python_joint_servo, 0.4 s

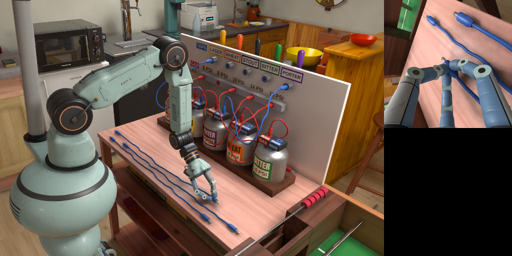R joints 9 57 116 -99 49 -2, 383 -257 34, 2 -77 -64, -1 64 -77, 6, tips 0 -7 144, 14 3 145, -11 3 145. Torso joints 311. Base. Camera -305 -945 844, 57 67 -47, 78 -63 3
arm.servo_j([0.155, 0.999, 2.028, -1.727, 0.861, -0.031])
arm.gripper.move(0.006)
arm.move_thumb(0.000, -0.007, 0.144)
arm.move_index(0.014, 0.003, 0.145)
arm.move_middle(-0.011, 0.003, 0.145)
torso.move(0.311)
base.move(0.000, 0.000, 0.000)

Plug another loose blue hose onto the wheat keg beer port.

arm.servo_j([0.154, 1.024, 2.013, -1.735, 0.863, -0.019])
arm.gripper.move(0.000)
arm.move_thumb(0.000, -0.011, 0.145)
arm.move_index(0.010, 0.006, 0.144)
arm.move_middle(-0.010, 0.005, 0.144)
